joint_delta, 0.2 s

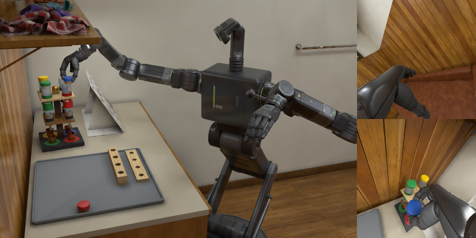R joints 102 78 -58 84 47 -108 81, 426 -642 1179, 33 1 -94, 1 -100 -1, 38, tips 15 20 124, 24 72 125, 6 72 125, -10 42 56, -22 42 51. L joints 76 70 -45 128 49 -75 53, 497 288 1136, 50 0 -87, -87 0 -50, 96, tips 15 12 123, 21 -106 124, 4 -106 125, -13 -107 122, -28 -104 102. Torso joints 265. Base. Camera 1565 671 1665, -78 -49 -38, -54 84 1

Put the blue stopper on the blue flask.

R508516507446444494496485t501522495i499488497m499488496r500500500l500500500 B500500500
